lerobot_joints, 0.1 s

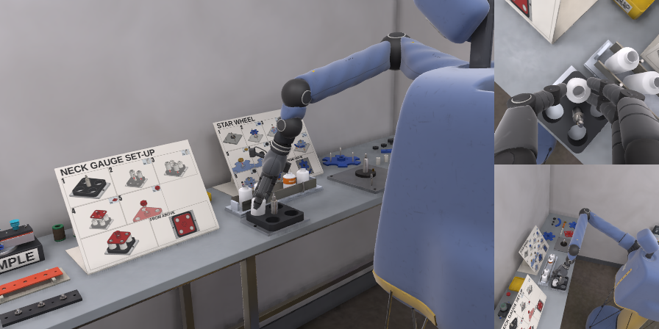R joints 105 18 -102 117 -65 -12 -128, 689 126 77, 31 25 -92, 71 -70 5, 31, tips 0 -27 176, 15 27 178, -15 27 178. Torso joints 616. Base. Camera -526 883 629, 82 -49 -29, -52 -85 -6
{"j1.pos": 104.6, "j2.pos": 18.5, "j3.pos": -102.0, "j4.pos": 117.3, "j5.pos": -65.3, "j6.pos": -11.7, "j7.pos": -128.0, "grip.pos": 20, "thumb_x.pos": 0.0, "thumb_y.pos": -26.5, "thumb_z.pos": 176.0, "index_x.pos": 15.2, "index_y.pos": 26.7, "index_z.pos": 177.9, "middle_x.pos": -15.2, "middle_y.pos": 27.2, "middle_z.pos": 177.7, "t1.pos": 615.5, "forward.pos": 0.0, "left.pos": 0.0, "turn_left.pos": 0.0}

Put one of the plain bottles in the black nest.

{"j1.pos": 104.6, "j2.pos": 17.2, "j3.pos": -102.2, "j4.pos": 115.2, "j5.pos": -66.4, "j6.pos": -9.2, "j7.pos": -128.5, "grip.pos": 11, "thumb_x.pos": 0.0, "thumb_y.pos": -12.8, "thumb_z.pos": 171.2, "index_x.pos": 15.2, "index_y.pos": 15.0, "index_z.pos": 174.8, "middle_x.pos": -15.2, "middle_y.pos": 16.1, "middle_z.pos": 174.4, "t1.pos": 615.5, "forward.pos": -0.2, "left.pos": 0.2, "turn_left.pos": 0.0}
